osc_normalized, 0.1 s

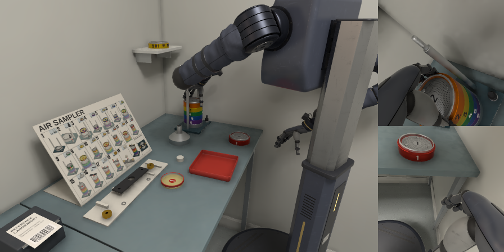R 150 -201 -13, -7 37 -93, 100 -3 -8, 96, tips 15 -12 123, 21 106 124, 4 106 125, -13 107 122, -28 104 102. L 616 -5 148, 0 3 -100, -100 5 0, 96, tips 14 2 125, 21 -111 120, 4 -115 119, -13 -113 119, -28 -107 100. Camera -404 827 572, 73 -56 -40, -61 -79 -1

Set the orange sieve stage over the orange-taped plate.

[0.000, 0.000, 0.000, 0.000, 0.000, 0.000, -1.00, 0.000, 0.000, 0.000, 0.000, 0.000, 0.000, 0.000, 0.000, 0.000, 0.000, 0.000, 0.000, 0.000, 0.000, 0.000, 0.000, 0.000, 0.000, 0.000, 0.000, 0.000, -1.00, 0.000, 0.052, -0.010, 0.006, -0.031, -0.009, 0.000, -0.016, -0.006, -0.006, -0.019, -0.006, 0.000, 0.000, 0.000]
